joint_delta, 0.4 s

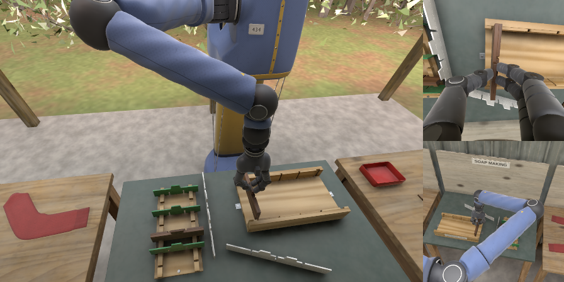R joints 99 41 -114 112 -65 -2 70, 715 -182 968, 6 8 -99, 0 100 9, 2, tips 0 -11 176, 15 14 177, -15 14 177. Torso joints 804. Base. Camera 1087 -394 1605, -69 11 -71, 14 99 2

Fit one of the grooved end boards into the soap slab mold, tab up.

R494502499502504493499498t500517492i500487495m500486495 B500500500
